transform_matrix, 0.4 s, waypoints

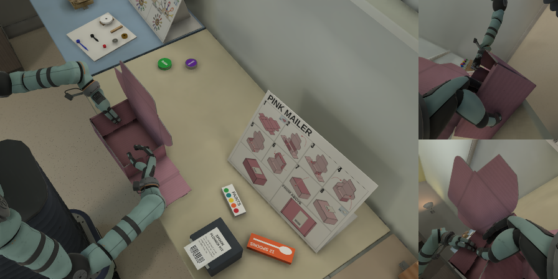R 464 -101 83, -31 95 0, 95 31 6, 18, tips 14 24 105, 18 55 105, 4 55 105. L 475 94 40, 27 -21 -94, -10 96 -25, 34, tips 12 -16 104, 17 -63 105, 4 -63 105. Base. Camera 289 -825 1207, 30 47 -83, 84 -54 0
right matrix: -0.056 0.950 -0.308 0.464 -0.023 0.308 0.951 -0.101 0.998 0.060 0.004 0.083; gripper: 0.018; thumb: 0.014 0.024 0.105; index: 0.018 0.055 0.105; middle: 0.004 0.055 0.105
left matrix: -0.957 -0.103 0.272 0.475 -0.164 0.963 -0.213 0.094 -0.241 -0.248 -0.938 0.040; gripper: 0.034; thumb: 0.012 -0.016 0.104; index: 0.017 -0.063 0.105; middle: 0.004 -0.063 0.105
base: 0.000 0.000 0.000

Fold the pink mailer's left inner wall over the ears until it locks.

right matrix: -0.048 0.950 -0.308 0.464 -0.026 0.307 0.951 -0.101 0.999 0.054 0.010 0.081; gripper: 0.019; thumb: 0.013 0.024 0.105; middle: 0.003 0.056 0.105
left matrix: -0.955 -0.102 0.277 0.475 -0.150 0.976 -0.158 0.096 -0.255 -0.192 -0.948 0.037; gripper: 0.011; thumb: 0.013 -0.028 0.103; index: 0.017 -0.054 0.104; middle: 0.004 -0.057 0.105
